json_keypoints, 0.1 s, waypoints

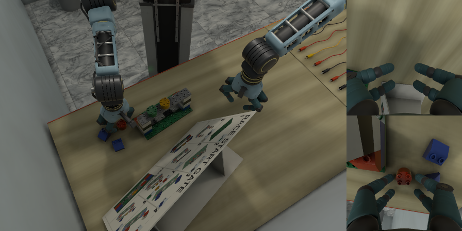R 402 -141 23, -9 -10 -99, 76 -65 0, 42, tips 18 -28 131, 19 29 131, -19 29 131, -19 -29 131. L 348 260 81, 0 0 -100, 53 85 0, 33, tips 19 25 109, 19 -24 109, -19 -25 109, -19 24 109. Base. Camera 795 61 792, -48 -2 -88, -4 100 0
{"right": {"points": [412.7, -128.6, 141.7, 378.4, -121.0, 22.9, 424.9, -161.2, 22.8], "thumb": [18.2, -28.3, 131.2], "index": [18.6, 29.4, 131.0], "middle": [-18.6, 29.1, 130.9], "ring": [-18.6, -28.8, 130.9]}, "left": {"points": [348.8, 259.2, 201.3, 362.5, 281.9, 81.3, 334.5, 237.2, 81.3], "thumb": [18.5, 24.5, 109.3], "index": [18.6, -24.4, 108.8], "middle": [-18.6, -24.6, 108.9], "ring": [-18.6, 24.5, 109.2]}, "base": [0.0, 0.0, 0.000]}

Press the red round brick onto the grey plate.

{"right": {"points": [412.5, -128.2, 140.4, 389.1, -130.3, 21.6, 414.5, -151.7, 21.6], "thumb": [18.7, -21.0, 130.3], "index": [18.6, 20.7, 130.1], "middle": [-18.6, 21.3, 129.9], "ring": [-18.6, -21.0, 130.0]}, "left": {"points": [349.0, 258.9, 201.3, 362.6, 281.5, 81.4, 334.7, 236.9, 81.3], "thumb": [18.5, 25.4, 108.8], "index": [18.6, -24.7, 108.9], "middle": [-18.6, -25.4, 109.0], "ring": [-18.6, 25.1, 108.9]}}
